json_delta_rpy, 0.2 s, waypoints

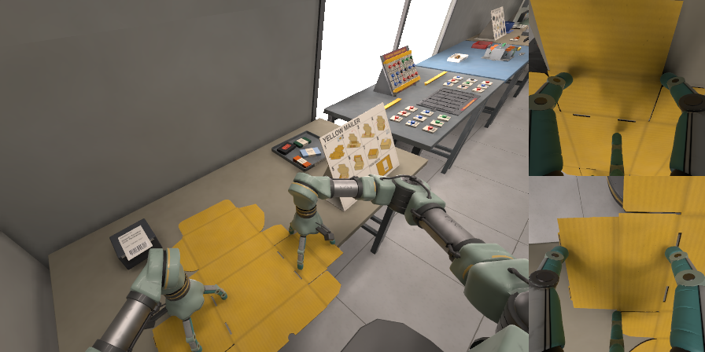R 488 -220 22, -11 0 -99, 54 84 -6, 142, tips 0 -82 147, 71 41 147, -71 41 147. L 526 158 21, -8 -6 -99, 86 50 -10, 136, tips 0 75 147, 66 -38 147, -66 -38 147. Base. Camera 194 145 703, 63 -45 -64, -62 -78 -6

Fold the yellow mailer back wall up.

{"right": {"position": {"x": -11.0, "y": 27.6, "z": -0.4}, "rotation": {"roll": 0.0, "pitch": 0.1, "yaw": 2.0}, "thumb": {"thumb_x": 0.0, "thumb_y": 0.1, "thumb_z": 0.0}, "middle": {"middle_x": 2.4, "middle_y": 0.9, "middle_z": 0.7}}, "left": {"position": {"x": -19.2, "y": 21.7, "z": -3.2}, "rotation": {"roll": -0.2, "pitch": 1.2, "yaw": 10.0}, "grip": 0.94, "thumb": {"thumb_x": 0.0, "thumb_y": -3.1, "thumb_z": 0.8}, "index": {"index_x": 0.1, "index_y": 0.4, "index_z": -0.4}, "middle": {"middle_x": -0.1, "middle_y": 0.4, "middle_z": -0.4}}}
